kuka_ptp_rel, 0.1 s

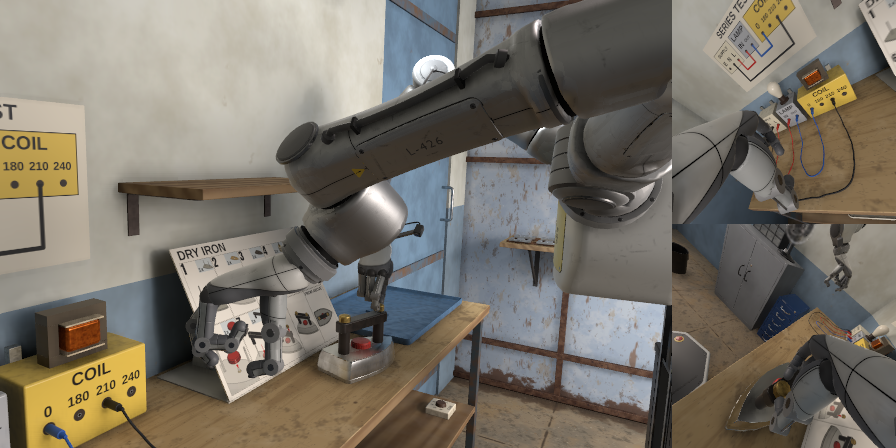R joints 118 32 -134 109 -152 -16 -113, 479 -27 121, 0 0 -100, -13 99 0, 17, tips 16 28 122, 17 74 123, 7 47 80, -11 43 71. L joints 94 121 -112 121 -125 38 -124, 455 552 210, 13 11 -99, -94 -29 -16, 19, tips 16 -26 122, 17 -75 123, 6 -47 80, -11 -43 71. Torso joints 737. Base. Camera 138 998 448, 40 -91 -13, -91 -40 3

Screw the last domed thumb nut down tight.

R: PTP_REL {A1 -0.03, A2 -0.06, A3 0.02, A4 -0.01, A5 0.11, A6 0.15, A7 0.10}
R: GRIP(12.1)
R: SET_thumb({thumb_x 0.2, thumb_y 2.1, thumb_z 0.0})
R: SET_index({index_x 0.7, index_y -2.4, index_z 0.0})
L: GRIP(19.0)
